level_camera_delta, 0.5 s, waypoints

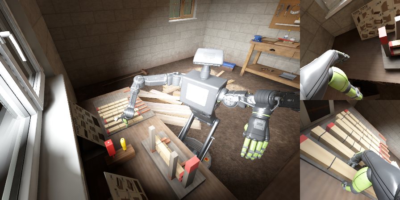R -241 858 838, 0 100 0, -52 0 86, 44, tips 15 17 124, 23 76 125, 7 76 126, -10 40 66, -21 39 59. L 405 535 378, 0 100 0, 48 0 88, 96, tips 15 12 123, 21 -106 124, 4 -106 125, -13 -107 122, -28 -104 102. Base. Camera 896, -2 59 81, 100 3 0

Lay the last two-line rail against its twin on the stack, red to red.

R500501500500500500474t500506500i500494500m500494499r500500500l500500500 L500500500 B500500500
